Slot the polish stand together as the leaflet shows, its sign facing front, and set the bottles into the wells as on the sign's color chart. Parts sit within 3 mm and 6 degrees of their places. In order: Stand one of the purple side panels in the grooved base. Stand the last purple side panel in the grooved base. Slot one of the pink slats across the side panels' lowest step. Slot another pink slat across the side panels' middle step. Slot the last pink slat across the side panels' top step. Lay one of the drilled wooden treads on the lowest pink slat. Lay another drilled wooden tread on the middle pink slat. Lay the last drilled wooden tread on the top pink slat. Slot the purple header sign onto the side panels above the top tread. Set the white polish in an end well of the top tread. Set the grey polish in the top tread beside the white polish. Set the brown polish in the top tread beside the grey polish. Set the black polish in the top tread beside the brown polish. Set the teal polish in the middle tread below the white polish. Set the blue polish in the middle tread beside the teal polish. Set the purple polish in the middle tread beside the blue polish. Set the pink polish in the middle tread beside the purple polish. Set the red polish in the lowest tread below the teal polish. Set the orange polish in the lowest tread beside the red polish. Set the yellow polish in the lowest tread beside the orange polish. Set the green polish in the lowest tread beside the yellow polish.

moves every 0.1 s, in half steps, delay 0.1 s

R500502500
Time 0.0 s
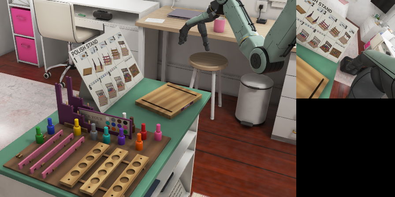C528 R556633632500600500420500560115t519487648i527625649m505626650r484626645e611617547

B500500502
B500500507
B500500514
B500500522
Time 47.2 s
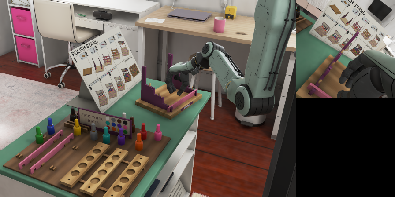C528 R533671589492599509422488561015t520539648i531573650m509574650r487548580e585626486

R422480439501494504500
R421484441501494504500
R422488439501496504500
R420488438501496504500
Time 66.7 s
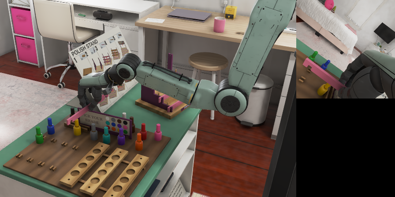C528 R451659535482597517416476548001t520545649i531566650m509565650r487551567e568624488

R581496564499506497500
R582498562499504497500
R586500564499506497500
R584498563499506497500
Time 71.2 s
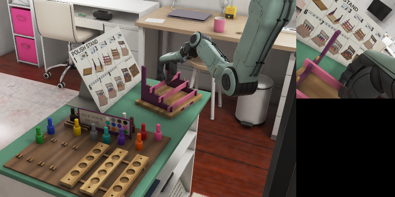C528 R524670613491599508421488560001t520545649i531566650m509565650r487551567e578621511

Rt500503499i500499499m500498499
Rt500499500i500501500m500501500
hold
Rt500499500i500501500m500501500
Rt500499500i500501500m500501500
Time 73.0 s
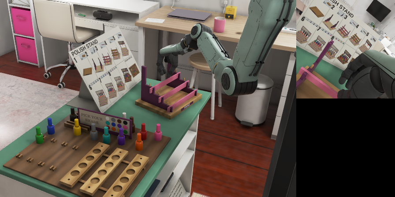C528 R524660613491599509421488560012t519540649i531571650m508572649r487548580e578621512

hold
hold
Rt500499500i500503501m500499500
Rt500488502i499516503m499493495
Rt499469503i495534503m499479471
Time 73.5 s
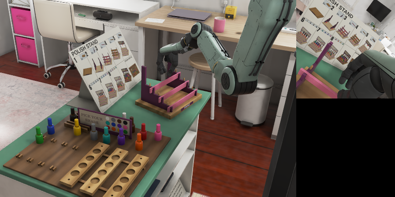C528 R524660613491599508421488560016t519538649i531576651m508570648r487548580e578621512

Rt500459501i492544499m500482453
Rt500459496i493537495m501491451
Rt501474495i493520495m501499472
hold
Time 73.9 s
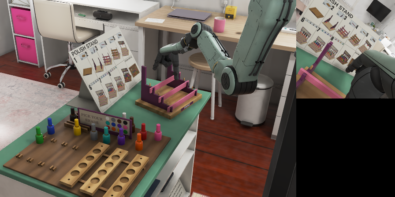C528 R524660613491599508421488560076t519491649i522621650m508552594r487548580e578621512

Rm500501496
hold
hold
hold
R498496493500504500500t500508502i500498501
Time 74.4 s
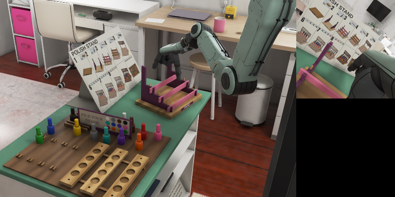C528 R524660613491599508421488560083t520487647i520625649m508553590r487548580e578621512

R496490482500506500500t500511501i500494501
R492490468497508501500t500513501i500491501
R488494456497512501500t500512500i500490501
R483500439497516501500t500511500i500491500
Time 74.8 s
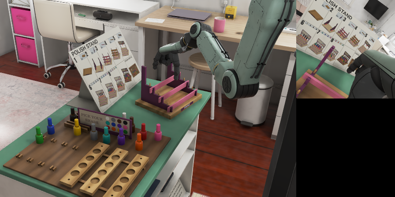C528 R523657608491599508425488565066t520499649i520616650m508553590r487548580e578622508

R477502426495520502500t500510499i500490500
R473506414495524502500t500510495i500490500
R471508407495524502500t501511487i500490494
R467510406494526504500t502511482i500489489
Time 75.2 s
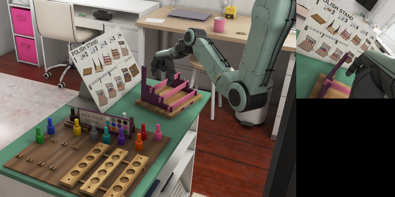C528 R518658590491599506437489577046t520513646i520604650m508553590r487548580e581625493

R465510407494526504500t501506487i501490484
R462512408494526504500t501506492i502491486
R461512412494526504500t500507497i502491491
R459510416494524504500t501510498i502491497
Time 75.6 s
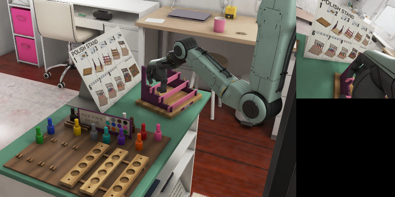C528 R508660567489599505457491590026t522525629i522588631m508553590r487548580e590626478

R459510416494524504500t500508500i501490500
R459512416494524504500t500505500i500495500
R459512418494522506500t500501500i500495500
R461514419494522506500
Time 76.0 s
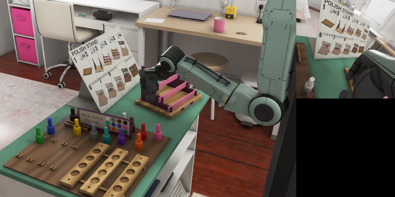C528 R500661551486599505472492596014t522533629i523579631m508553590r487548580e593626477

R461516419494524504500t500501500
R459514416494524504500t500503500i500499500
R458516413494524506500t500499500i500499500
R459520410494526506500t500501499i500497499m500500499r500500499
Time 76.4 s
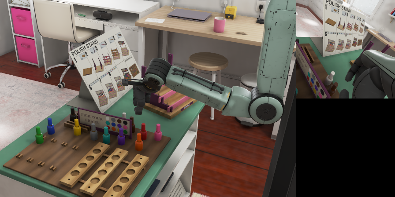C528 R492664532483598505491493599011t522534629i523577631m508553590r487548580e592626480

R458522409494526504500t500501500i500499500m500499500r500500501
R458524409494526504500t500502499i500498499m500500499r500500499
R459528410494526504500t500502500i500501500m500500501r500500501
R459530410494524504500t500501500
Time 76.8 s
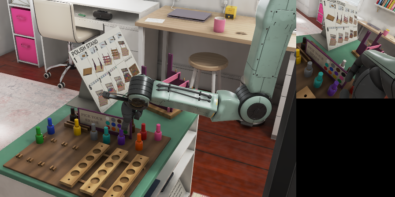C528 R482668512479597508512495599009t522535628i524575630m508552589r487548579e582626481

R459532410494524504500
R461534412494524504500
R462536419494524504500
R467538429495520502500
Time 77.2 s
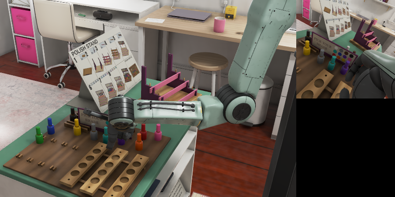C528 R473676490476596511534498594009t522536628i524577630m508552590r487548580e563623475

R475536445497516503500
R482532460497512503500
R490530475496506501500
R494524487498502499500
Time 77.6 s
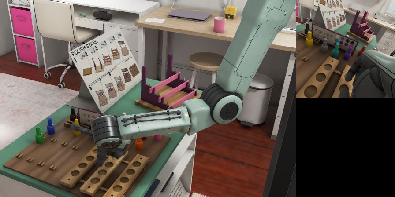C528 R468682481475596513542499591009t522536628i524577630m508552590r487548580e556621471

R498514495498502499500
hold
hold
R499512502
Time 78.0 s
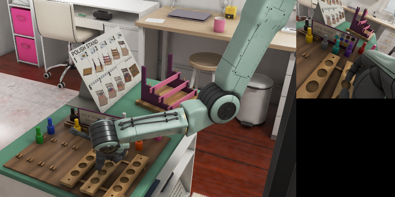C528 R468684480475596512543500590009t522536628i524577630m508552590r487548580e553620470

R500526500
R500532500
R500530500
R500524500
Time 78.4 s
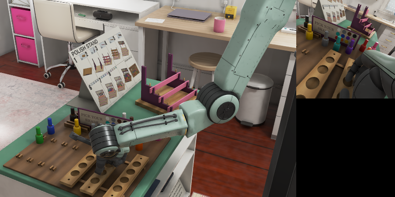C528 R468689480475596512543500590009t522536628i524577630m508552590r487548580e553620470

R500518500
R500510500
hold
hold
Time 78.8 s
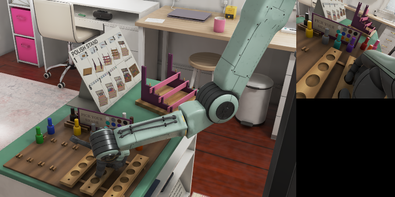C528 R468692480475596512543500590009t522536628i524577630m508552590r487548580e552619470

Rt500501500i500499500
Rt500504500i500496500
hold
Ri500496500
R499508497t500502500i501495500
hold
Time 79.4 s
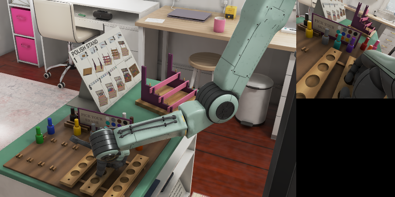C528 R468692480475596512543499590005t522540628i524575630m508552590r487548580e552619470

Rt500502500i501495500
Rt500503500i500495500
Ri500495500
Rt500503500i500501500
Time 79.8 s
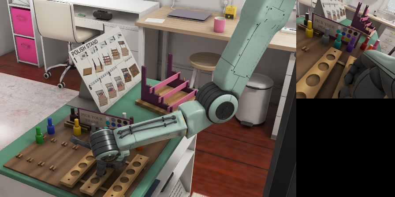C528 R468692480475596512543499590001t522541629i525570631m508552590r487548580e552619470

Rt500501499i500498499m500500499r500500499
Rt501504497i501495497m500500496r500500496
R501504503t501505496i501492496
R502496501m500500496r500500496
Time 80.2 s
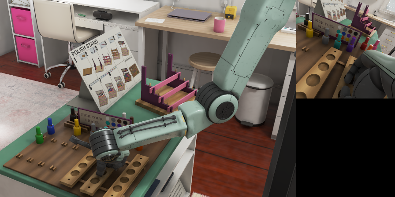C528 R468692480475596512543500590000t522542628i524570631m508552588r487548578e552619470

R500484500t500507497m500500496r500500497
R501470503t500506498i501494498m500500496r500500497
R506460508t500504499i501496499m500500496r500500497
R512454519502500501500m500500496r500501497
